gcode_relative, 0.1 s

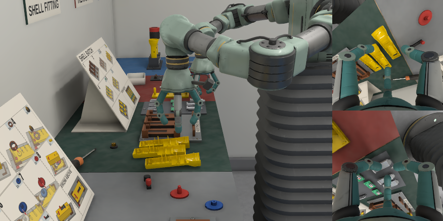R 395 -291 45, 0 0 -100, -52 85 0, 29, tips 0 -23 133, 19 11 132, -19 11 132. L 480 299 133, 0 0 -100, 0 100 0, 70, tips 0 43 147, 37 -21 146, -37 -21 146. Base. Camera 457 1388 519, 5 -95 -31, -100 -4 -3

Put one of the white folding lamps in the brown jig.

T1 G91 G1 X-0.1 Y0.0 Z-7.9 A0.0 B0.0 C0.0 S29.7
T2 G91 G1 X0.0 Y0.0 Z0.0 A0.0 B0.0 C0.0 S69.6
